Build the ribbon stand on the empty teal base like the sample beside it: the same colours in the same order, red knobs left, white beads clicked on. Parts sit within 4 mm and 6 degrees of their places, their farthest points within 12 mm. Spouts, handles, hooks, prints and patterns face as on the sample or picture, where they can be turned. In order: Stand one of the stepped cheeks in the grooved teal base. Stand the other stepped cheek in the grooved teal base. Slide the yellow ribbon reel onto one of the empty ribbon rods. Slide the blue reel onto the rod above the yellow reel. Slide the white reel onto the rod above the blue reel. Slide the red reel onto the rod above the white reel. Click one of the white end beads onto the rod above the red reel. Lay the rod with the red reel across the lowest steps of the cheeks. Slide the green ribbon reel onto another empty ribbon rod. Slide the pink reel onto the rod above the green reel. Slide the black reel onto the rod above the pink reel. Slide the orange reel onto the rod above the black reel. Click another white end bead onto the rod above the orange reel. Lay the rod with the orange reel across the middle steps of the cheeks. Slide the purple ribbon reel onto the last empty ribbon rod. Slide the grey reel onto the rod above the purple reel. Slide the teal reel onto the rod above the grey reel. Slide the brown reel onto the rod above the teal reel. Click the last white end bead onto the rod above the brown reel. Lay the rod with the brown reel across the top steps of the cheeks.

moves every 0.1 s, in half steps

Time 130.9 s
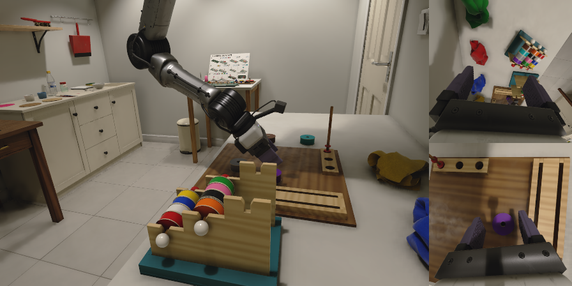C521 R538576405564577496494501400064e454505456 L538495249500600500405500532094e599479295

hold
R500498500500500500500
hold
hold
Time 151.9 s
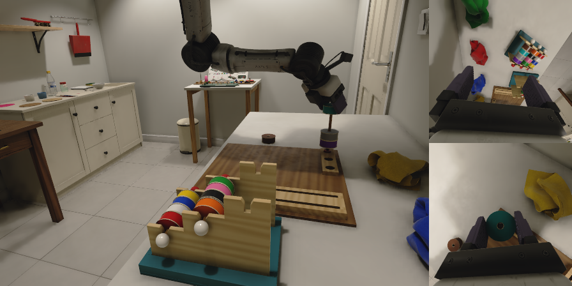C521 R590554442557577529545500411051e492508468 L538495249500600500405500532094e599479295

R498570499e494518472
R496556498
R498536499500500500513
R500516500
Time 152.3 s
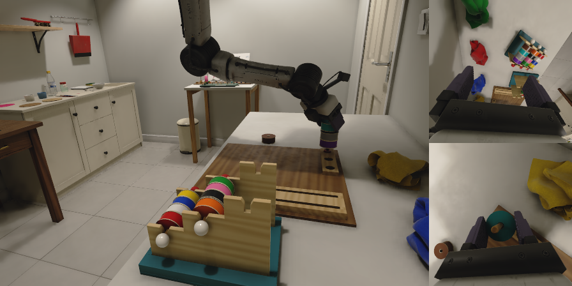C521 R590566442557577529545500411051e492510464 L538495249500600500405500532094e599478295

R502504501
hold
hold
hold
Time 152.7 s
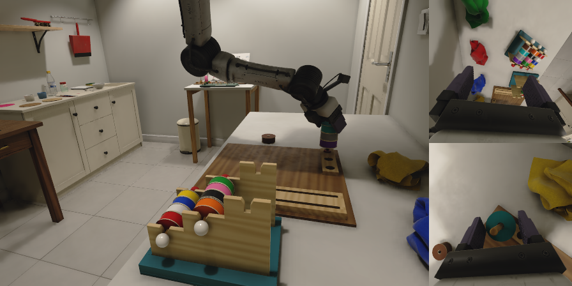C521 R590567442557577529545500411064e492511463 L538495249500600500405500532094e599478295

hold
hold
R491488495
R480476492
R469466491
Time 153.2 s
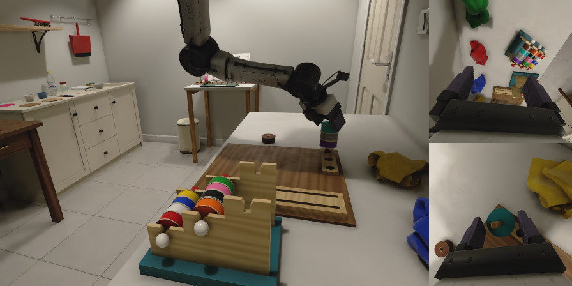C521 R588564441557577529545500411064e490510464 L538495249500600500405500532094e599478295

R459464497
R451482522
R444508552e437476521
R443526572
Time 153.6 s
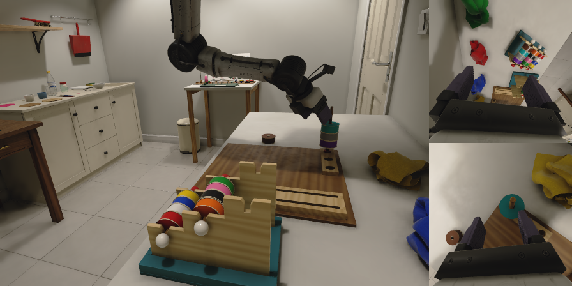C521 R578561446557577529545500411064e480506468 L538495249500600500405500532094e599478295

R444534577
R445538580
R445540580
R445538580
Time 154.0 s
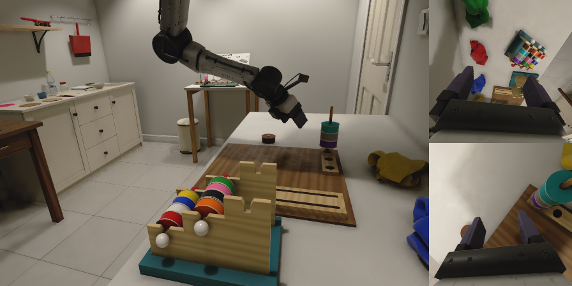C521 R566568463557577529545500411064e469499473 L538495249500600500405500532094e599479295

R445538580
R446536578e464478504
R450534571e470484500
R463526553e483488502
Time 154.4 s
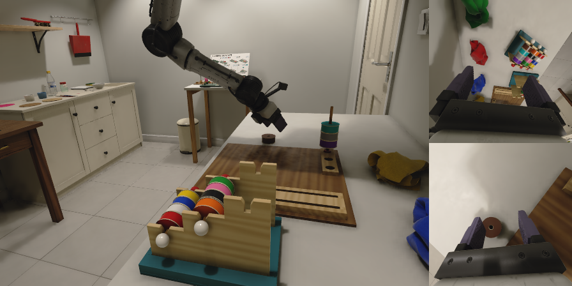C521 R554576479557577529545500411064e461494474 L538495249500600500405500532094e599478295

R477516535e491492504
R489508517e496496503
hold
R500500500
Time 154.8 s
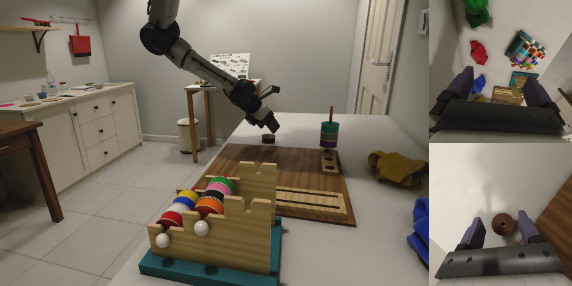C521 R551579484557577529545500411064e460493475 L538495249500600500405500532094e599478295

hold
hold
hold
R500510500
R502522501
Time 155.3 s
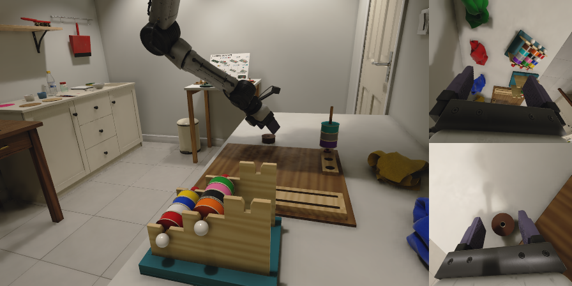C521 R551579484557577529545500411064e460493475 L538495249500600500405500532094e599478295

R502536501
R501544498501500498492
R499538497
R498526499
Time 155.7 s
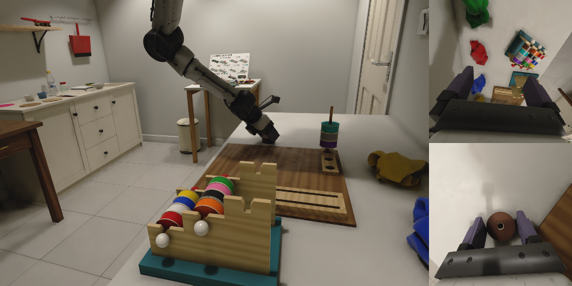C521 R551588484558576529545500411056e463498471 L538495249500600500405500532094e599479295

R499512502
R500504500
hold
R500500500499500502492
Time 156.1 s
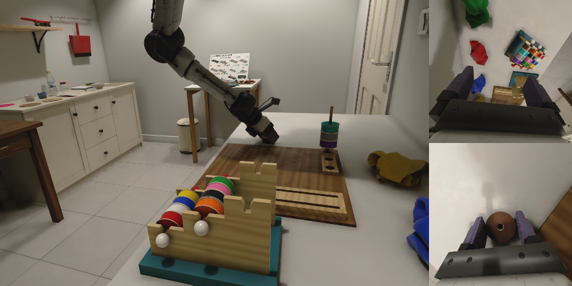C521 R551589484558576529545500411052e464499470 L538495249500600500405500532094e599478295

hold
R500500500500500500500
hold
R500500500500500500496
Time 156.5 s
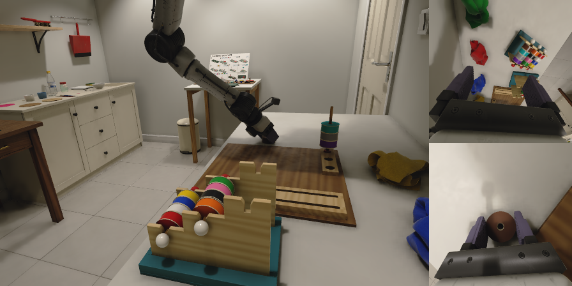C521 R551589484558576529545500411051e464499471 L538495249500600500405500532094e599478295

hold
hold
R500486500
R502470496
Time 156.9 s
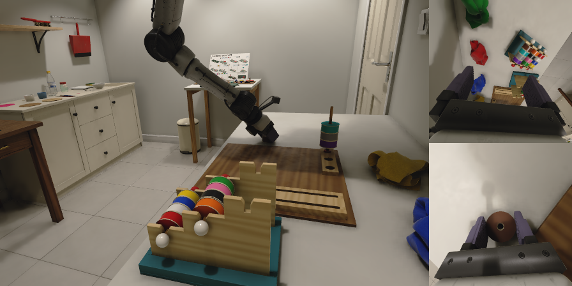C521 R551587484558577529545500411051e464498471 L538495249500600500405500532094e599479295

R510456485
R521448468
R537442447e500496504
R546440434
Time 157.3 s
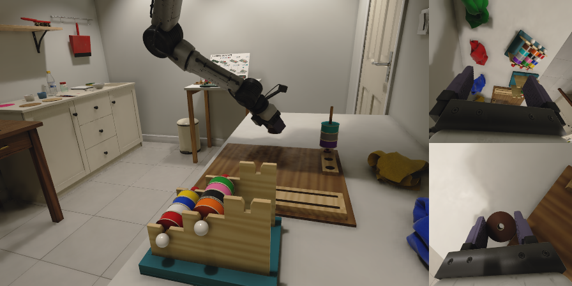C521 R557576476557577529545500411051e462495474 L538495249500600500405500532094e599479295

R549440426
R549440426
R548440428
R549440426e537524490
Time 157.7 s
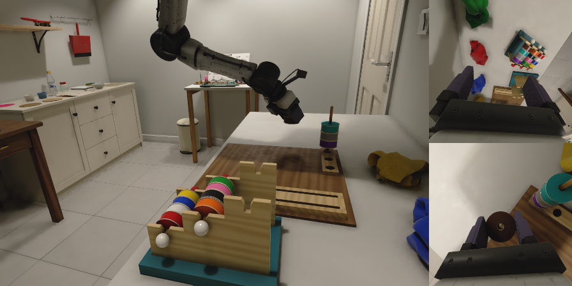C521 R567562460557577529545500411051e468498474 L538495249500600500405500532094e599479295

R550440425
R549442426
R547442430
R546446434
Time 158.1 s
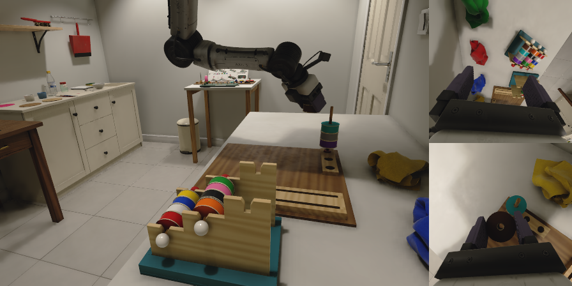C521 R576551446557577529545500411051e478503471 L538495249500600500405500532094e599479295

R534458448
R522474466
R510488485
hold
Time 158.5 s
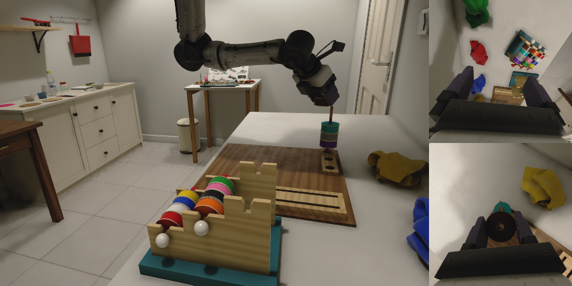C521 R582545438557577529545500411051e486506469 L538495249500600500405500532094e599479295

hold
hold
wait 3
R511500506e504502497
R525502513
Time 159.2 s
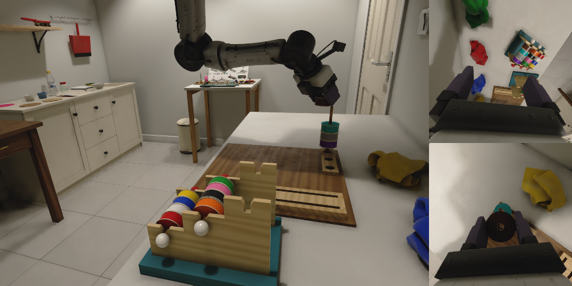C521 R582545439557577529545500411051e487507469 L538495249500600500405500532094e599478295

R537504519
R541506521
R527510514
R511516506
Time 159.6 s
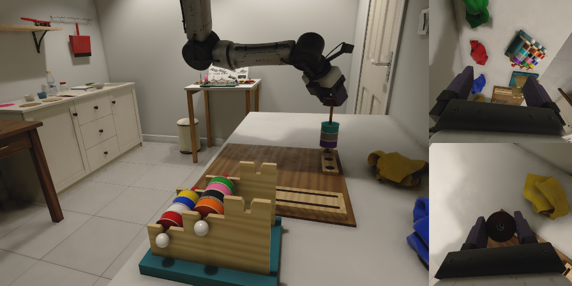C521 R590547443557577529545500411051e492506470 L538495249500600500405500532094e599478295

R500524500
R500532500
R500546500
R500554500e494514481
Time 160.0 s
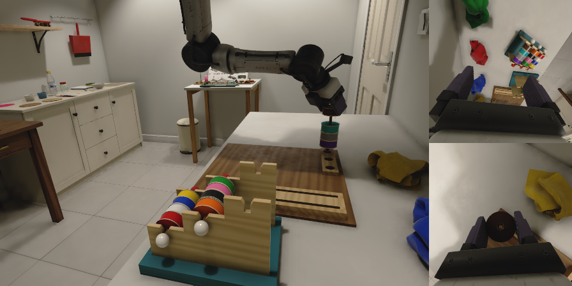C521 R590554443557577529545500411051e492507468 L538495249500600500405500532094e599478295

R498544499
R499528497500500500513
R500512500
hold
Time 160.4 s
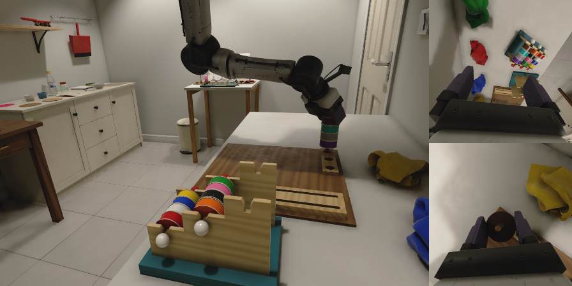C521 R590561443558576529545500411056e492509466 L538495249500600500405500532094e599479295

R500500500
hold
hold
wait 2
R491488495
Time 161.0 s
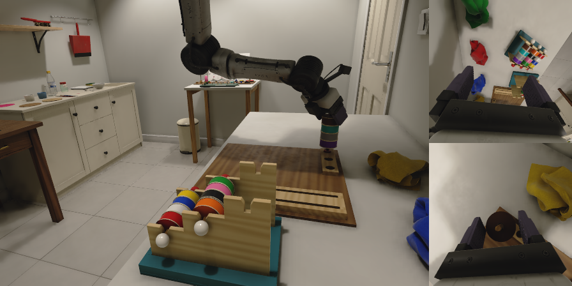C521 R590561443557577529545500411064e492509466 L538495249500600500405500532094e599479295

R480476490500500500470
R464466483
R448464478501500498500
R431482469502500496500
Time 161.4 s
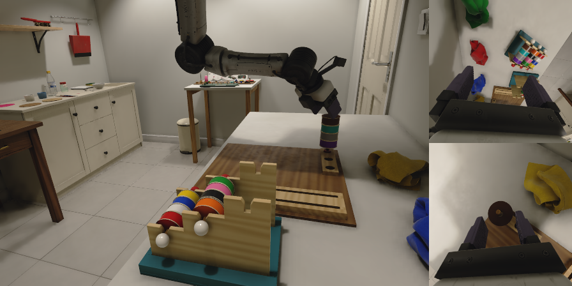C521 R583554439558576529545500411051e486508467 L538495249500600500405500532094e599479295

R416506463502500496500e421502475
R409522462500500496500e412502466
R409530462503500495500
R411534463503500495500
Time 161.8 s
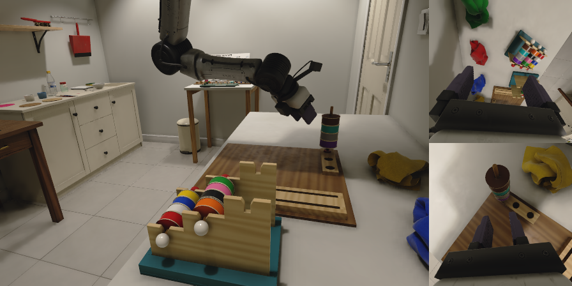C521 R564557431560574530545500411034e468508460 L538495249500600500405500532094e599479295

R411534463503500495500
R410532465503500495500
R411532463503500495500
R411534463502500496500
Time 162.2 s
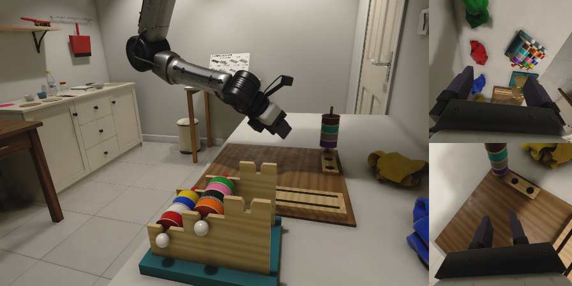C521 R547563424563571531545500411034e452505453 L538495249500600500405500532094e599479295

R411534463502500496500
R411532463503500495500
R411532463503500495500
R411532463503500495500
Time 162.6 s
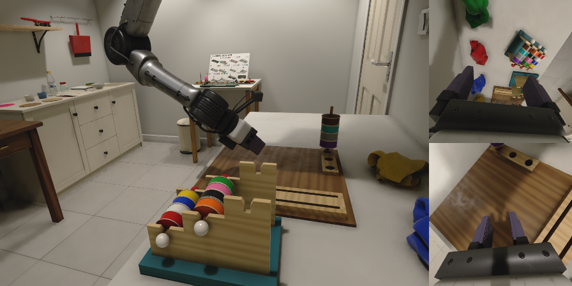C521 R525571415566568533545500411034e440501446 L538495249500600500405500532094e599479295

R412532466503500495500
R412532466502500496500
R420530468502500496500
R440522473502500496500
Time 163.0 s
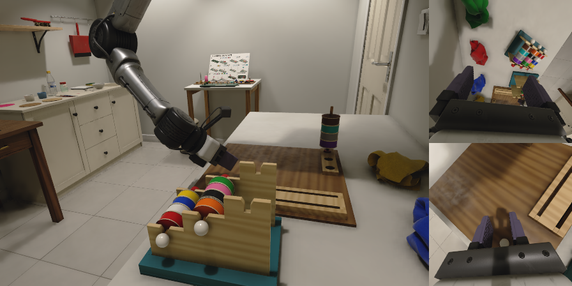C521 R507578408568565534545500411034e433497441 L538495249500600500405500532094e599479295

R461514484
R482508495
R494504499500500500500
hold
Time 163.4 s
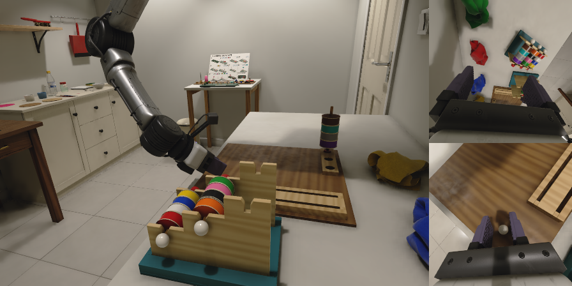C521 R502580406569564534545500410034e432497439 L538495249500600500405500532094e599479295

hold
hold
R502514501
R500528500
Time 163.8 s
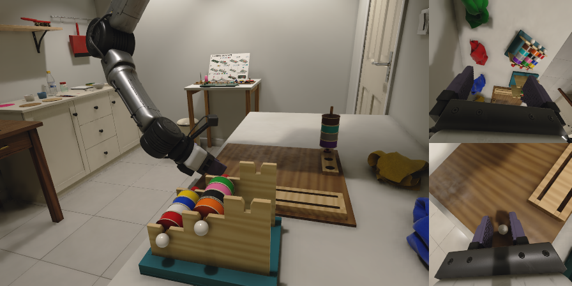C521 R502582406569564534545500410034e433497439 L538495249500600500405500532094e599478295

R501532498
R501528498
R500518500
hold
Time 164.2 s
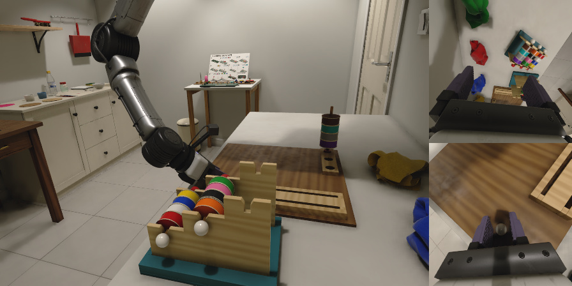C521 R502587406569564534545500410034e436500438 L538495249500600500405500532094e599478295

hold
R500498500500500500466
hold
hold
hold
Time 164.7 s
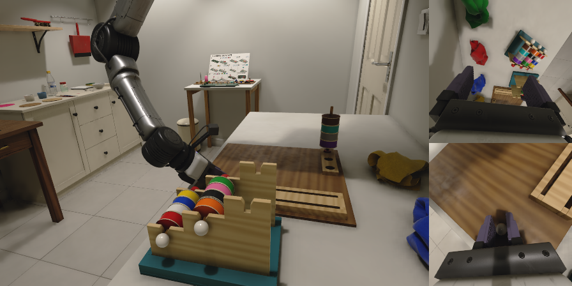C521 R502587406569564534545500410021e436500438 L538495249500600500405500532094e599479295

hold
hold
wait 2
R500488500
R504476502
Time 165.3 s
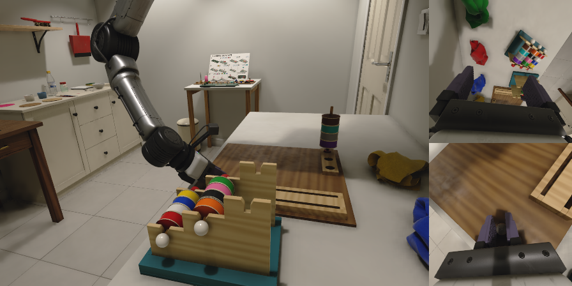C521 R502586406569564534545500410021e435500438 L538495249500600500405500532094e599479295

R518468509
R536466517
R563464526
R582462533
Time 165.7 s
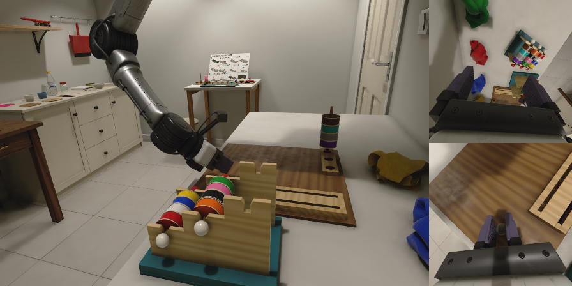C521 R507580408569564534545500411021e435498441 L538495249500600500405500532094e599479295

R589460537
R589460537
R589462537
R589462537
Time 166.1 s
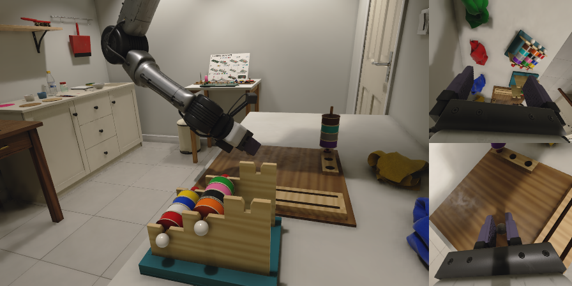C521 R528570417569564534545500410021e441501446 L538495249500600500405500532094e599478295

R589462537
R589462537
R589462537
R589460537
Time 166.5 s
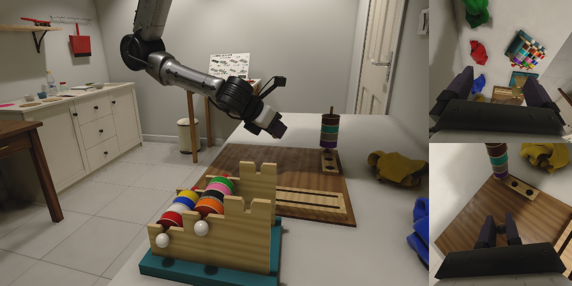C521 R548562425569564534544500410021e452505453 L538495249500600500405500532094e599478295

R586462538
R589462537e566516525
R589462537
R587460536
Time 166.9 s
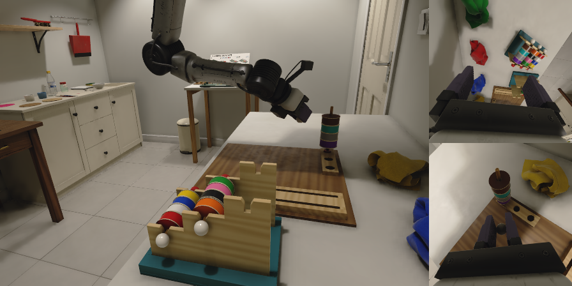C521 R567554433569564534545500410021e466509459 L538495249500600500405500532094e599479295

R584462537
R581466535
R561474525
R539482516
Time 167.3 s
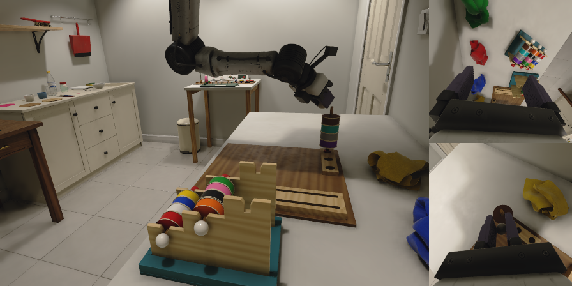C521 R583546440569564534544500410021e481509465 L538495249500600500405500532094e599479295

R517492506
hold
R500500500
hold
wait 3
